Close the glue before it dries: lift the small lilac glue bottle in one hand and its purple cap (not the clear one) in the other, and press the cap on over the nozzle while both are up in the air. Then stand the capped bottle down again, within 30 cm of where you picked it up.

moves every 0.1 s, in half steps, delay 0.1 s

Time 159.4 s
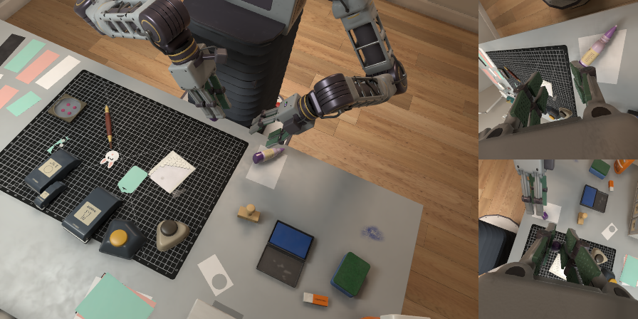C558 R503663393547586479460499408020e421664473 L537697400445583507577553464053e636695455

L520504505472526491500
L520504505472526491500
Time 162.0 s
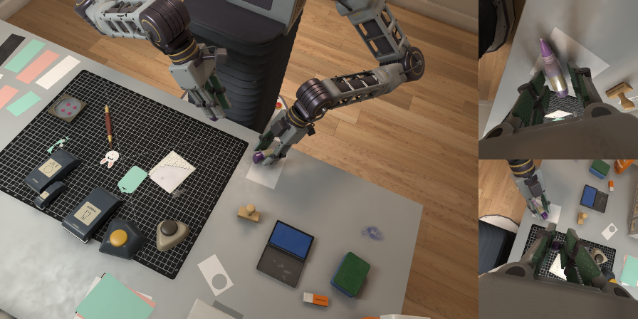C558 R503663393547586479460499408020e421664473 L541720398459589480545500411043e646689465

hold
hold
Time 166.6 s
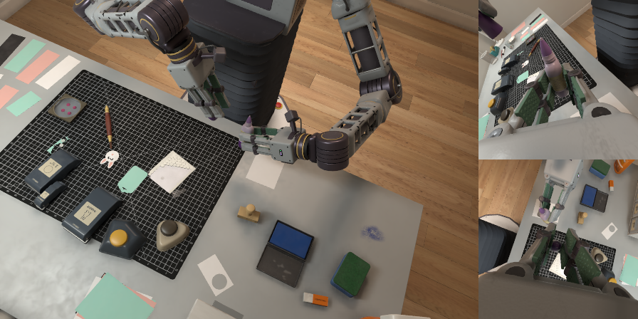C558 R502662394547586480461499408020e421664473 L525694392423548543556519580026e627696445

R526490503500490500500 L484502495526476501500
R542498497500488500500 L488502496524480501500
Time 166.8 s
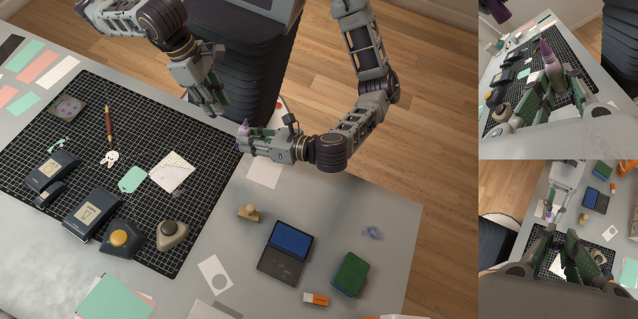C558 R503661394548586481465499406020e422663472 L523695391419544540549510587026e627697447

R550504494500488500500 L492500498518486501500
R548506494498490498500 L494498500510490500500
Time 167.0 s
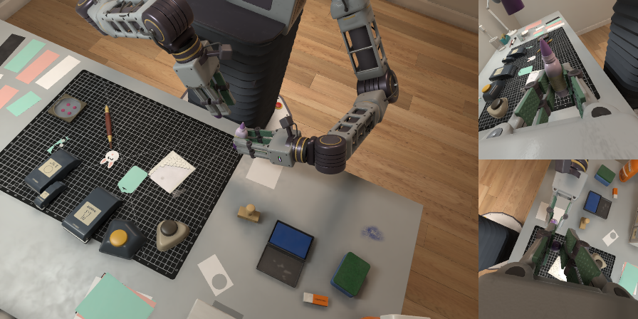C558 R509661394549586484469500405020e426662469 L522695391417540538543503590026e627698448

R542506493498490498500
R536504495500492498500
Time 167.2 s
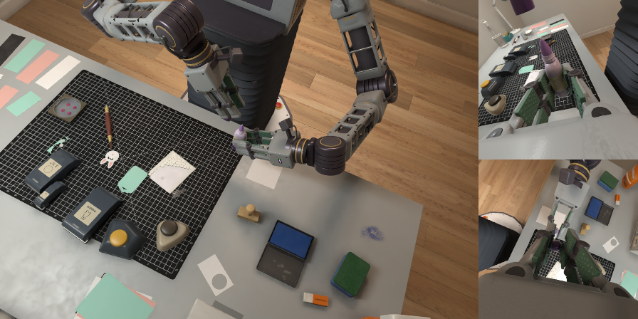C558 R514662393550585486473500404020e429662468 L521695390416539537540500592026e627698449

R526502497500494500500
R516500501 L500498502
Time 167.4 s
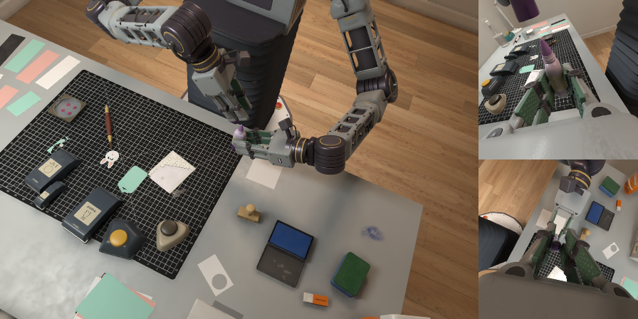C558 R517663392551585487476500403020e432662467 L521695390416539536540500592026e627698449

R506498502
hold
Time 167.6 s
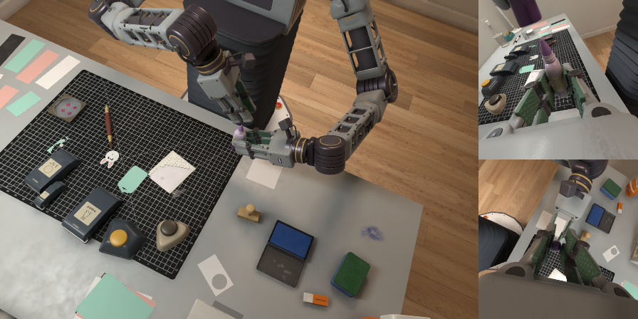C558 R519663391550585488476500403020e432662466 L521695390416539537540500592026e627698449

hold
R498498502
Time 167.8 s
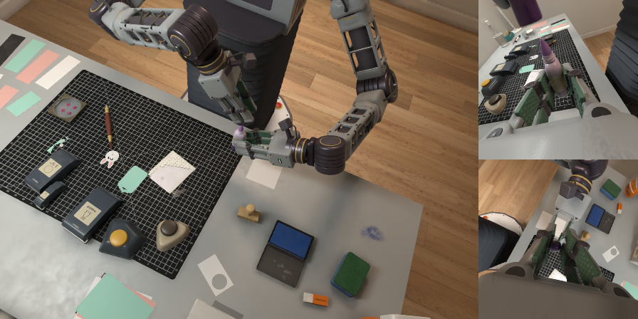C558 R519663391550585487476500403020e432662466 L521695390416539537540500592026e627698449

R500500502
R506508504498500500500
R512518506
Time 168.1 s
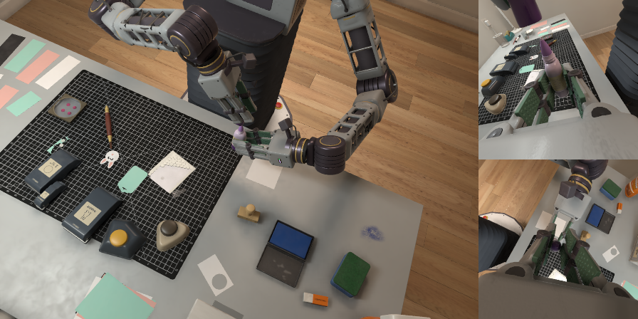C558 R519664391551585487476500403020e432662466 L521695390416539537540500592026e627698449

R508526504498500498500
R502528502498500498500
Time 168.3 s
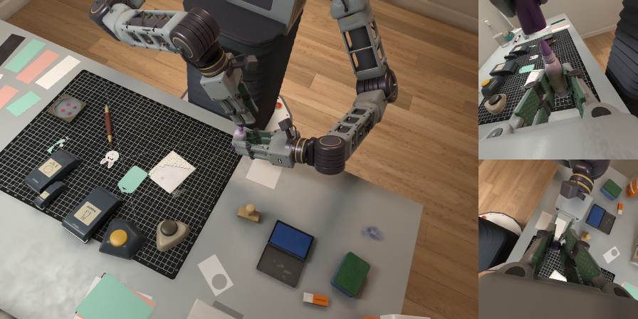C558 R521666392550585487476499403020e433664467 L521695390416539537540500592026e627698449

R498530502
R498530504
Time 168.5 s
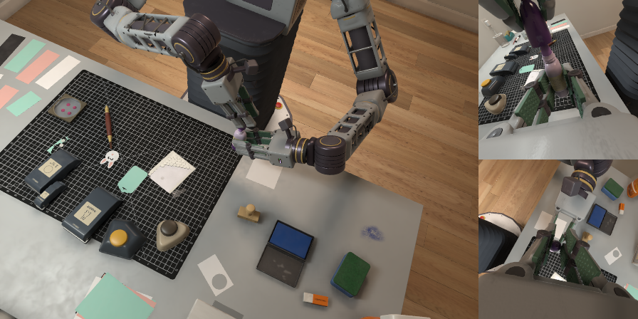C558 R521670392551585486476499403020e432666468 L521695390416539537540500592026e627698449

R500526504
R500522504
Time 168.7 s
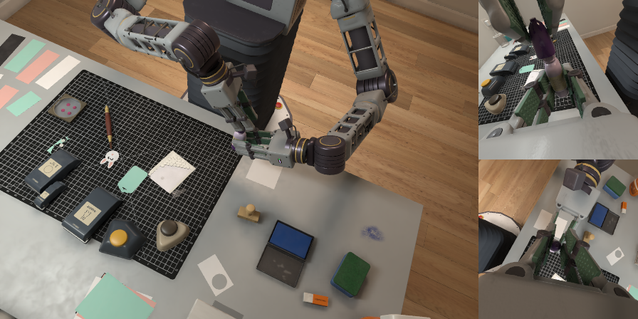C558 R520673392551585486476498403020e432668469 L521695390416539537540500592026e627698449

R500516502
R498516502
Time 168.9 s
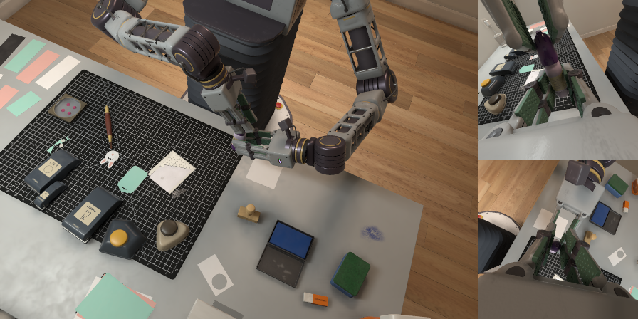C558 R521675392551585486476498403020e432669469 L521696390416540537540500592026e627698449

R498516502
R498516502
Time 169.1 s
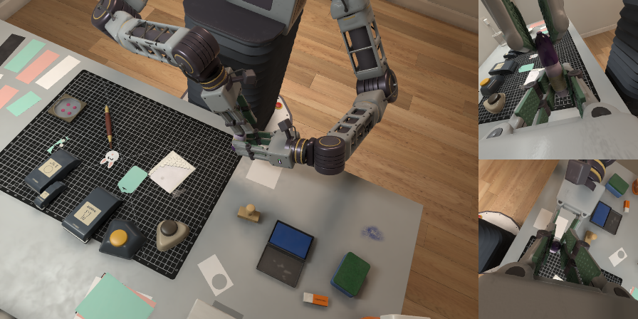C558 R521676392552585486476499403020e432669470 L521696390416540536540500592026e627698449

hold
hold
